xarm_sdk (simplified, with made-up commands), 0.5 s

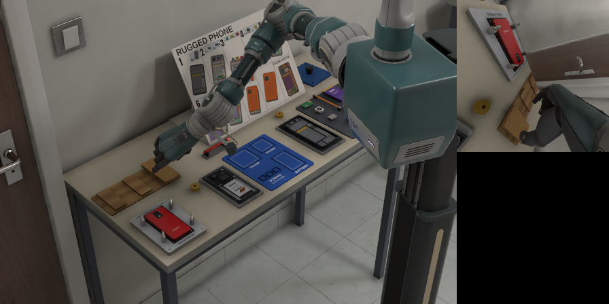R 441 -411 71, 23 -52 -82, 91 41 -1, 43, tips 15 7 124, 15 86 125, 6 44 75, -10 40 66, -22 39 59. Base. Camera 743 1048 1205, -25 -76 -60, -94 33 -2
arm.set_servo_cartesian([441.2, -410.8, 71.0, -179.6, 34.7, 114.4])
arm.set_gripper_position(377)
arm.move_thumb(15.1, 7.2, 124.3)
arm.move_index(15.2, 85.9, 125.4)
arm.move_middle(6.2, 43.7, 74.6)
arm.move_ring(-9.8, 40.0, 65.7)
arm.move_little(-21.6, 39.2, 59.1)
base.move(0.0, 0.0, 0.0)

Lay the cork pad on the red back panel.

arm.set_servo_cartesian([437.4, -424.4, 69.9, -179.5, 34.7, 114.3])
arm.set_gripper_position(376)
arm.move_thumb(15.1, 7.8, 124.3)
arm.move_index(15.2, 85.7, 125.4)
arm.move_middle(6.2, 43.7, 74.1)
arm.move_little(-21.4, 39.5, 58.5)
